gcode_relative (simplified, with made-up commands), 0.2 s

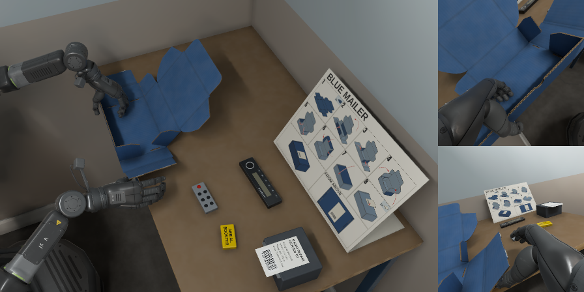R 488 -251 928, 73 37 -57, 59 -77 26, 94, tips 13 -9 124, 21 100 126, 4 99 125, -13 100 122, -28 99 105. L 541 87 884, -26 -4 -97, -85 49 21, 59, tips 15 -7 124, 21 -83 126, 4 -79 124, -13 -84 120, -28 -86 109. Base. Camera 243 -923 1941, 38 50 -78, 80 -60 0

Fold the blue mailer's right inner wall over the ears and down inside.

T1 G91 G1 X21.9 Y4.1 Z7.4 A4.3 B5.2 C4.1 S96.0
T1 M100 (thumb) 0.5 -2.2 -0.5
T1 M100 (index) 0.0 1.4 0.0
T1 M100 (middle) 0.0 2.1 0.0
T1 M100 (ring) 0.0 2.2 0.0
T1 M100 (little) 0.0 1.2 -0.1
T2 G91 G1 X0.0 Y0.0 Z0.0 A0.0 B0.0 C0.0 S62.6
T2 M100 (middle) 0.5 -2.1 0.1
T2 M100 (ring) 0.4 0.2 1.1
